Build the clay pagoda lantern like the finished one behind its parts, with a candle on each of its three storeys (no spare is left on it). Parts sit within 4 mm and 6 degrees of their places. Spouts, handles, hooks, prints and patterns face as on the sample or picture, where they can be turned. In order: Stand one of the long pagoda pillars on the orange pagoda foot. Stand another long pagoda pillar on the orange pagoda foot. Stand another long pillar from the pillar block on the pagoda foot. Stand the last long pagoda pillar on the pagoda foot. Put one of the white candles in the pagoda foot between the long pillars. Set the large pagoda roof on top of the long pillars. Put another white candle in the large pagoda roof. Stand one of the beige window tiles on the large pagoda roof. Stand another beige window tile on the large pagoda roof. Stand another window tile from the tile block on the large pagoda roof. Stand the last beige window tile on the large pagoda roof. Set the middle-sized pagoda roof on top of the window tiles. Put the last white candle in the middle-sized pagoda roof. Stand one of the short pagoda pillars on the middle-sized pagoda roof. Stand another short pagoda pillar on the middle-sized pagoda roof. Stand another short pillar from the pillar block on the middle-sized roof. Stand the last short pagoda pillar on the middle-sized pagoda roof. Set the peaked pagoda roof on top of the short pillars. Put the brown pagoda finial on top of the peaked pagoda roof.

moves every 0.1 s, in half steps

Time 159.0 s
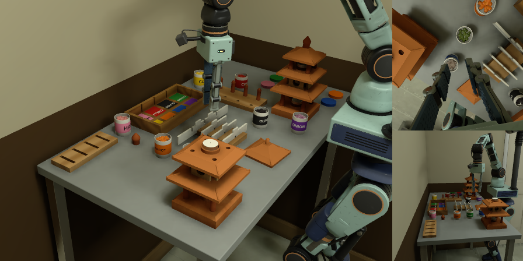C530 R515630519499600499466500594032e591536556

R519516609502488499500
R520516608500488500500
R525518608500488500500
R529518608502490499500
R534518607502490499500
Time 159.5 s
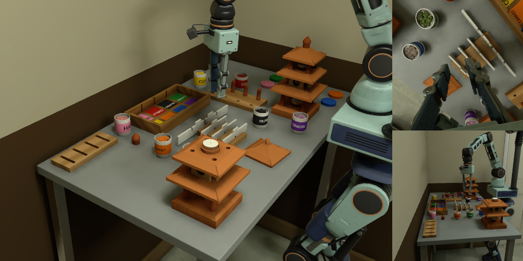C530 R521635546499600499456501590032e601532566

R537516605500488500500
R541516603500488500500
R545518603502488499500
R549518601502488499500
R552518599502490499500
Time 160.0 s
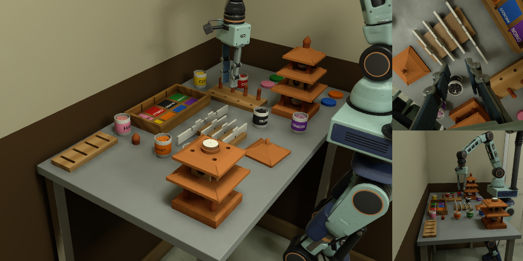C530 R534640577500600499446501584032e611529572

R555516595500490500500
R560516597500488500500e533496521
R561518594502488499500e531496522
R564518592502488499500
R567518588502488499500
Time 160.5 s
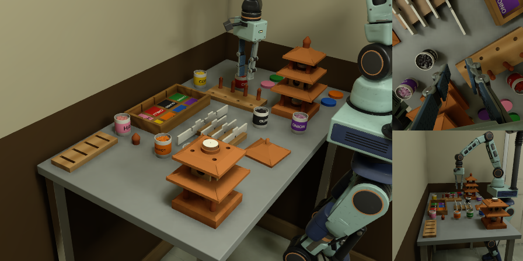C530 R550645603500600499437501578032e619528577

R569524587503490501500
R565534581503492501500
R550544563502494499500
R534548543
R517542522500498500500
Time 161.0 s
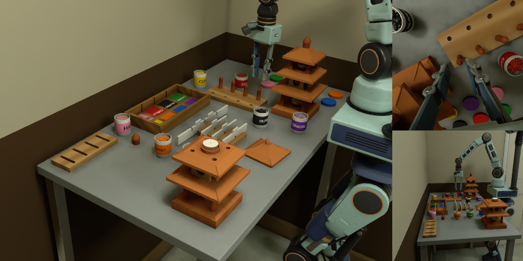C530 R565655622500600499432500573032e622530585

R507528508
R501514502502500499500
hold
hold
hold
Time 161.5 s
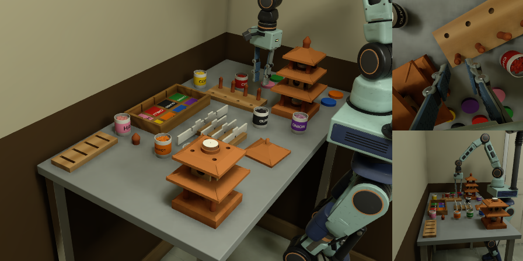C530 R566659623500600500431500573032e621531587

R500514500
R497530499
R497542499
R497546499
R500536500
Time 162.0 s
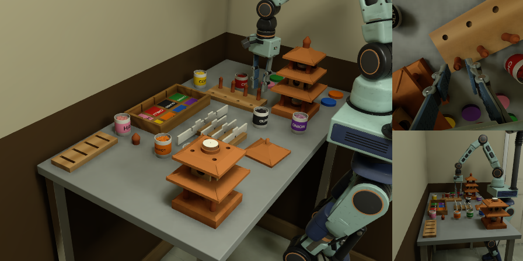C530 R565667623500600500431500573032e617534592

R500522500500498500479
R500510500
hold
hold
R500500500
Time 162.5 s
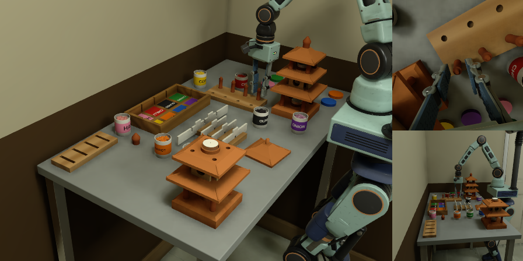C530 R566670623500600500431500572032e616535594

hold
hold
hold
hold
R500484500
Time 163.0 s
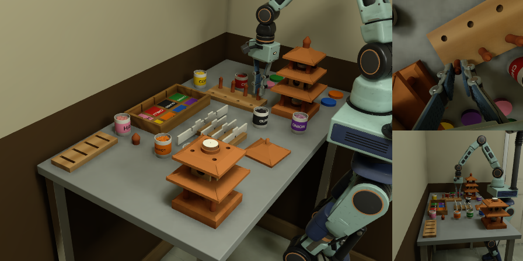C530 R566670623500600500431500572015e616535594

R499466498500500500495
R494440490
R487418477
R479414455
R469424435500496500500
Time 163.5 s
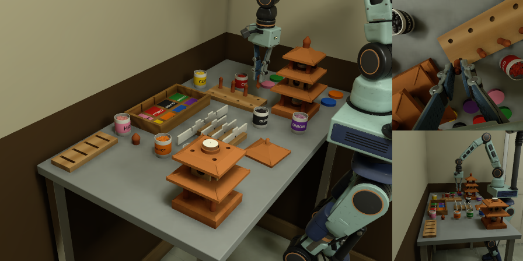C530 R564655619500600500431500572015e622529582

R461436421500490500500
R459450413499488498500
R456462408497486499500
R454470407498484501500
R453474402498482501500
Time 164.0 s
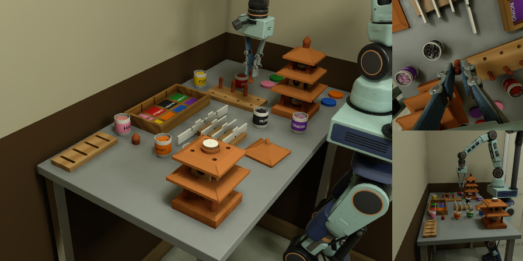C530 R553641597500600500424500565015e623525570

R454478400498482501500
R455480401500484500500
R457480400500484500500
R460482398498484501500
R462482397498482501500
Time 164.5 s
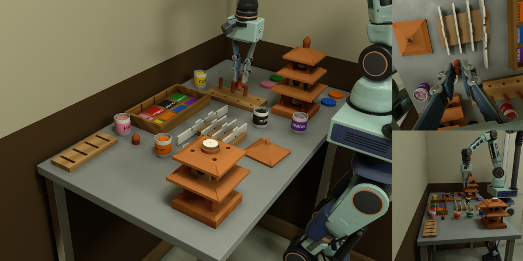C530 R540635570500600501415499552015e618525566

R465480398498482501500
R466480397498484501500
R469482398498484501500e462514501
R472482399500484500500
R473482396500484500500
